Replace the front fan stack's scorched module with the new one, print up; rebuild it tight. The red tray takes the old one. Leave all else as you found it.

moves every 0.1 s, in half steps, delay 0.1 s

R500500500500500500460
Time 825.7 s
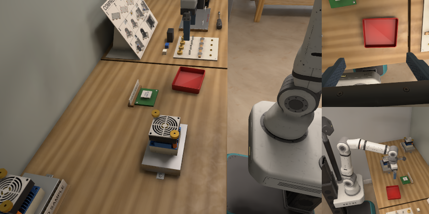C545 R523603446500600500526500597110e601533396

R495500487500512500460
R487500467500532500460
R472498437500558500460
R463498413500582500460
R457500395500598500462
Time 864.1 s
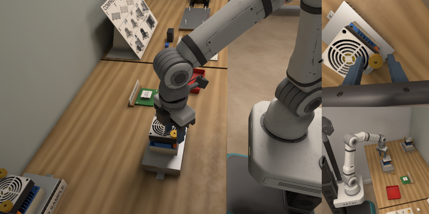C545 R505633352500600500561500421042e585536381

R500500500500500500460
R500500500500500500460
R500500500500500500460
R500498500500500500460
hold
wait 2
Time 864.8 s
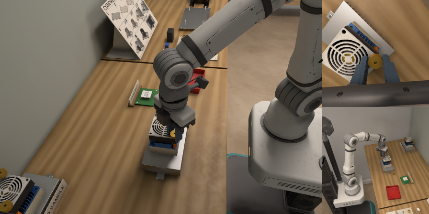C545 R505633352500600500561500421024e585536381

R500498500500474500500
R500498500500432500500
R500498500500398500500
R500498500500386500500
R500498500500386500500
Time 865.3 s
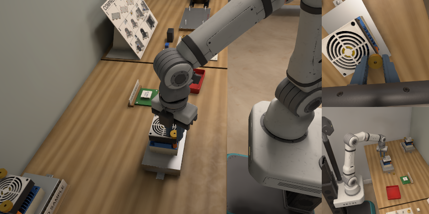C545 R505633352500600500586500450024e585536381

R500498500500386498500
R500498500500386498500
R500498500500386500500
R498498500498386500500
R498498500498386500500
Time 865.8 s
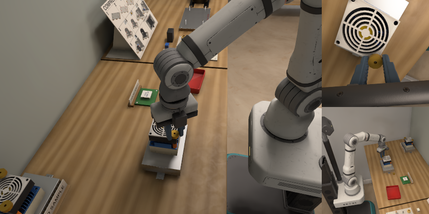C545 R505633352500600501585500553024e585536381

R498498500500386500500
R498498500500386500500
R498498500500386500500
R498498500500386500500
R498498500500386500500
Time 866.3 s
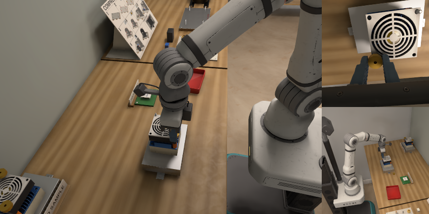C545 R505633352501600500513500599024e585536381

R498498500500386500500
R498498500500386500500
R498498500498386500500
R498498500498386500500
R498498500498386500500
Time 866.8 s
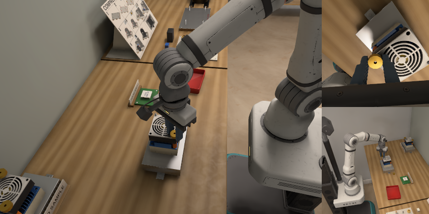C545 R505633352501600500419500558024e585536381

R498498500500386500500
R498498500500386500500
R498498500498386500500
R498498500498386500500
R500498500498386500500
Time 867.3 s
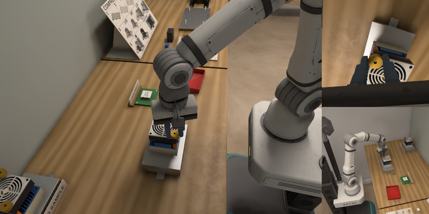C545 R505633352501600500406501465024e585536381

R500498500500386500500
R500498500500386500500
R500498500500386500500
R500498500500412500500
R500498500500454500500
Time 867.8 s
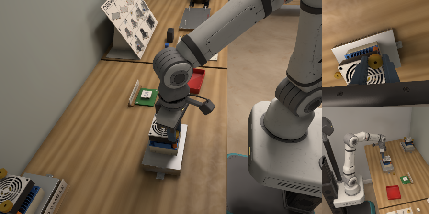C545 R505633352501600500476500403024e585536381

hold
hold
hold
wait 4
R500496500500506500510
R500496500500520500508
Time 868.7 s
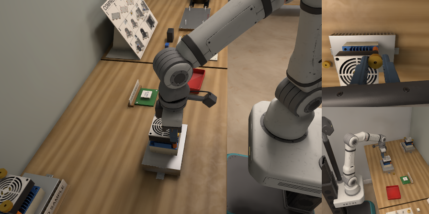C545 R505633352501600500486500401024e585536381

R500496500500556500500
R502500500500594500500
R500502500500616500500
R500500500500622500500
R500500500500622500500
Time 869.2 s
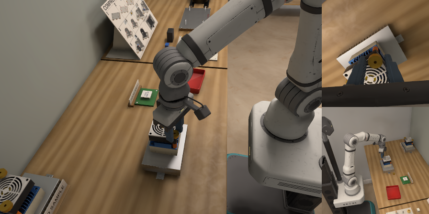C545 R505633352500600500422500438032e585536382

R500500500500622500500
R500500500500620500500
R500500500500622500500
R500500500500622500500
R502500500500622500500
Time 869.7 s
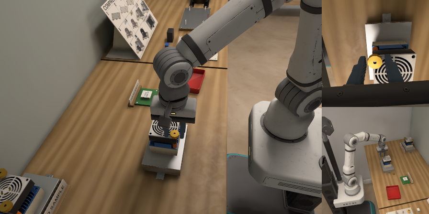C545 R505633352500600500407500537032e585536382

R500498500500620498500
R500498500500622498500
R500500500500622500500
R502500500502622500500
R500500500502622500500
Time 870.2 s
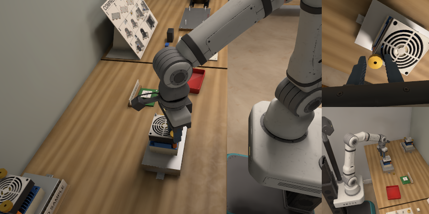C545 R505633352500600500485500599032e585536382

R498500500500622500500
R500500500500622500500
R502498500500620500500
R500500500500620500500
R500500500500622500500
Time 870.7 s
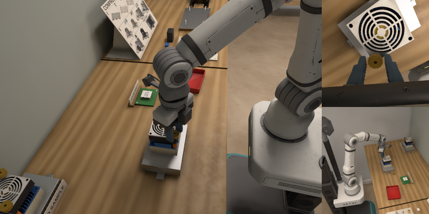C545 R505633352501600500578499563032e585536381

R500500500500622500500
R500500500500622500500
R500500500500622500500
R500500500502622500500
R500498500502622500500
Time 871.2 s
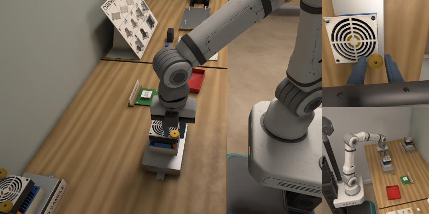C545 R505633352501600500593499463032e585536381

R500500500500612500486
R500500500500570500500
R500500500500514500500
R500498500500450500500
R500498500500406500500
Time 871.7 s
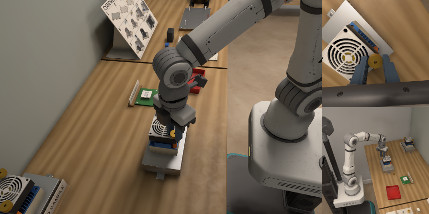C545 R505633352501600500572499431025e585536381

R500498500500382500500
R500500500500378500493
R500498500498378500504
R500498500498378500500
R500500500498378500500
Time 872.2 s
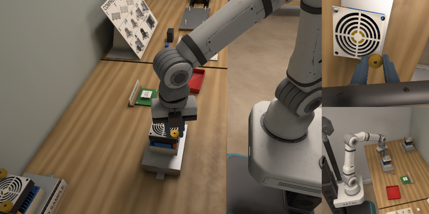C545 R505633352501600500597499526024e585536381

R500500502500378500500
R500500500500378500500
R500498500500378500500
R498500500500378500500
R498500500500378500500
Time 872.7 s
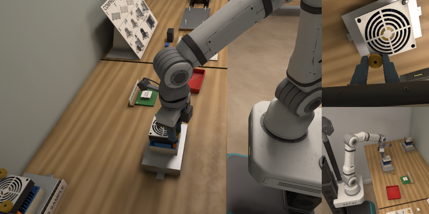C545 R505633352501600500526500597024e585536381

R498500500500378500500
R498500500500378500500
R500500500498378500500
R500500500498378500500
R500498500500378500504
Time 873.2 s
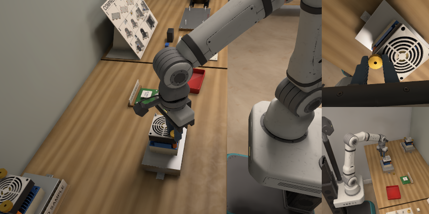C545 R505633352500600500429500570023e585536381

R500498502500378500500
R500498502500378500500
R500498502500380500500
R500498502500380500500
R500498502500378500500
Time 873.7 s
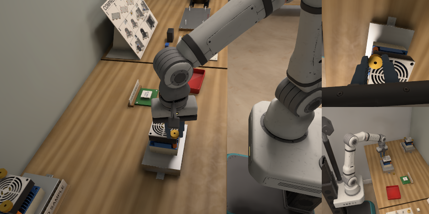C545 R505633352500600500403500474023e585536381

R500498502500378500500
R498498502500378500500
R498498502500378500500
R498498502500386500500
R498498502500424500500
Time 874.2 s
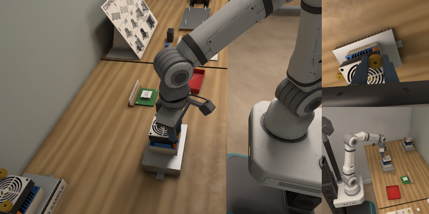C545 R506633352501600500473500404023e585536382

hold
R498500500500494500500
hold
hold
R498500500500506500510
R498500500500520500500
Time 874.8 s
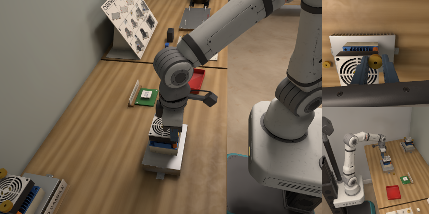C545 R506633352501600500487500401023e585536381

R498500500500558500500
R500498500500594500500
R500498500500616500500
R500500500500622500500
R500500500500622500500
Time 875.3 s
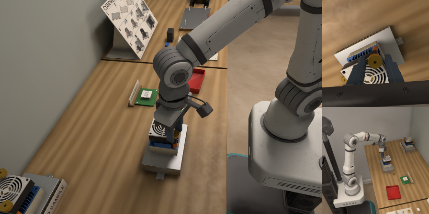C545 R505633352501600500437500423033e585536382

R500500500500622500500
R500500500500622500500
R500500500502622500500
R500500500502622500500
R500498500500620500500
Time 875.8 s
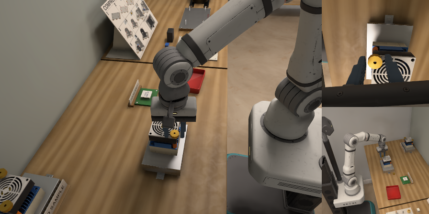C545 R505633352500600500404500527033e585536381

R500500500500620500500
R502500500500622500500
R500500500500622500500
R500498500500622500500
R500498500500622500500
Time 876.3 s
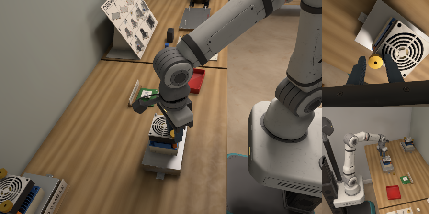C545 R505633352500600500475500597033e585536381

R500500500500622500500
R500500500500622500500
R500500500500622500500
R500500500500622500500
R502500500500620500500
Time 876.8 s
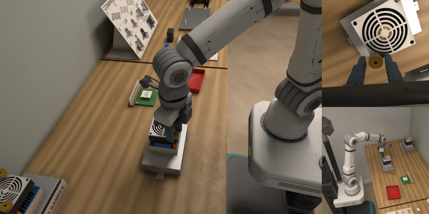C545 R505633352501600500571499570033e585536381

R500500500500620500500
R500500500500622500500
R500500500500622500500
R500500500502622500500
R500500500502622500500
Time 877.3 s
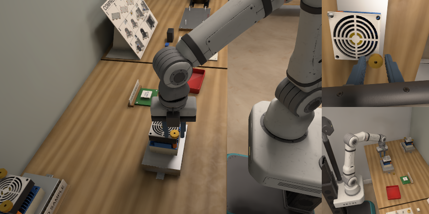C545 R505633352501600500596499474033e585536381

R500500500500614500485
R500500500500570500500
R500498500500514500500
R500498500500450500500
R500498500500406500500
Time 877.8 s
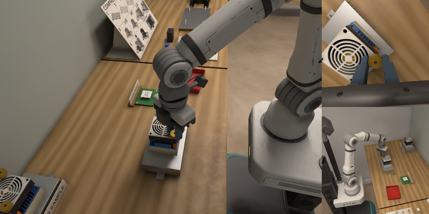C545 R505633352501600500567500426023e585536381

R500498500500382500500
R500498500498378500500
R500498500498378500500
R500498500498378500500
R500498500500378500500
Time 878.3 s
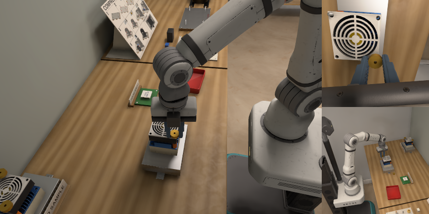C545 R505633352501600500599499516023e585536381

R500498500500378500500
R500498500500378500500
R500498500500378500500
R500498500498378500500
R500498500498378500500
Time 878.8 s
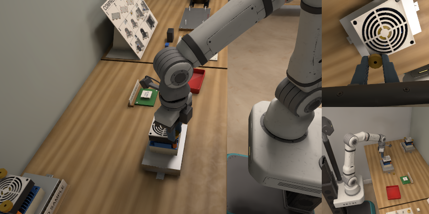C545 R505633352500600500536499593023e585536382

R500498500500378500500
R500498500500378500500
R500498500500378500500
R500498500500378500500
R500498500500378500500
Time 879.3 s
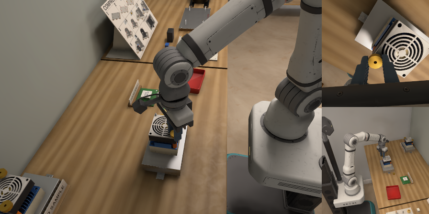C545 R505633352500600500445500584023e585536382

R500498500500378500500
R500498500500378500500
R500498500498378500500
R500498500498380500500
R500498500500380500500
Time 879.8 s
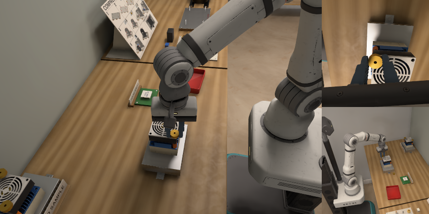C545 R505633352500600500401500484023e585536382

R500498500500378500500
R500498500500378500500
R500498500500378500500
R500498500500386500500
R500498500500424500500
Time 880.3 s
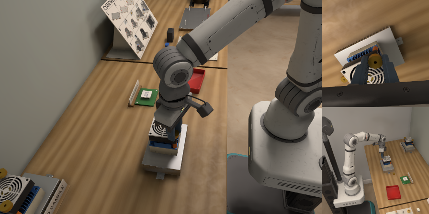C545 R505633352500600500464500407023e585536382

R500498500500468500500
hold
hold
R500498500500506500510
R500498500500518500500
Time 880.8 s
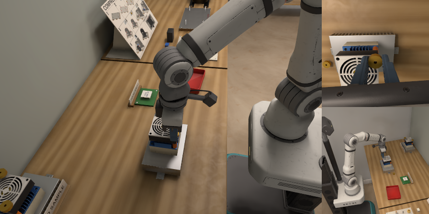C545 R505633352500600500486500401025e585536382

R500498500500556500500
R500500500500594500500
R500500500500616500500
R500500500500620500500
R500500500500622500500
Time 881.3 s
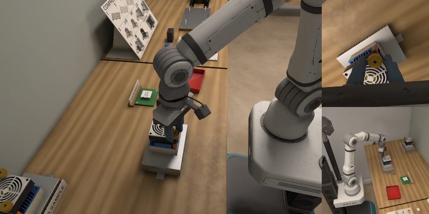C545 R505632352500600500422500437033e585536382

R500500500500622500500
R500500500500622500500
R500500500500622498500
R500500500500622498500
R500500500500622500500
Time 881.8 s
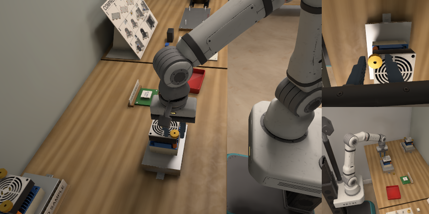C545 R505632352501600500404501527033e585536382

R502500500502622500500
R502500500500622500500
R500500500500622500500
R500500500500622500500
R500498500500620500500
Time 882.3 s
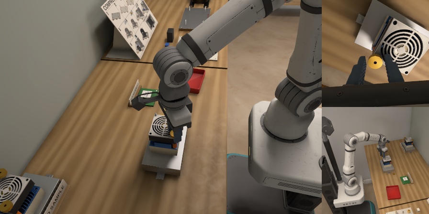C545 R505633352500600500485500599033e585536382

R500500500500620500500
R500500500500622500500
R500500500500622500500
R500500500500622500500
R500498500500622500500
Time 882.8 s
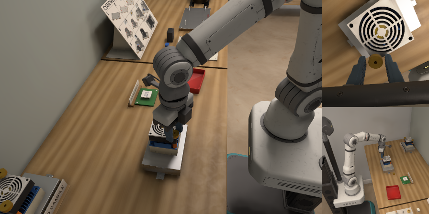C545 R505633352500600500571500570033e585536382

R500500500500622500500
R500500500500622500500
R500500500500622500500
R500498500500620500500
R500498500502620500500
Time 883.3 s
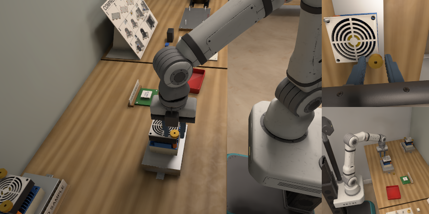C545 R505633352500600500593500463033e585536382

R500500500502612500485
R500500500500570500500
R500500500500514500500
R502500500500452500500
R500500500500406500500
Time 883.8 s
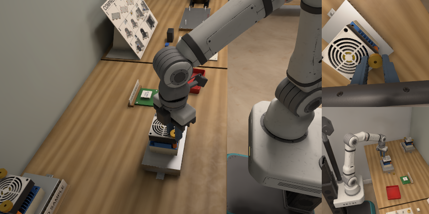C545 R505633352501600500572500431023e585536382

R500500500500382500500
R500500500500378500500
R500500502500378500500
R500500502500378500500
R500500502500378500500
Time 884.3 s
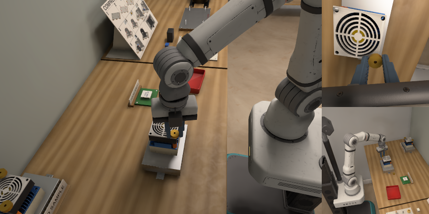C545 R505633352500600500596500526023e585536382

R500500502500378500500
R500500502500378500500
R498500502500378498500
R498500500500380498500
R498500500500380500500
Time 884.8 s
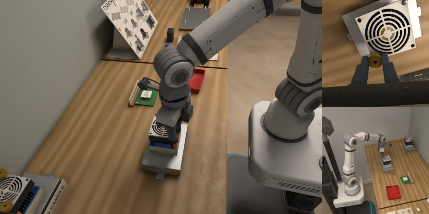C545 R505632352501600500526499597023e585536381

R498500500498378500500
R498500500498378500500
R498500500498378500500
R498500500500378500500
R498500500500378500500
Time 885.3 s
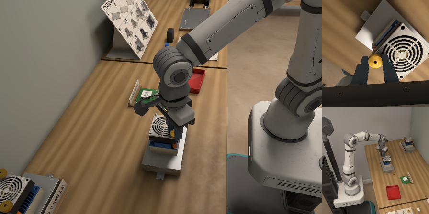C545 R505632352501600501429500570023e585536382

R498500500498378500500
R498500500498378500500
R498500500498378500500
R500500500500378500500
R500500500500378500500
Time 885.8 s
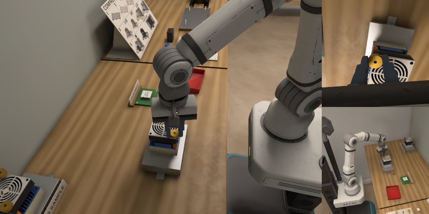C545 R505632352501600500404501474023e585536382

R500500500500378500500
R500500500500378500500
R500500500498378500500
R500500500498386500500
R500500500500426500500
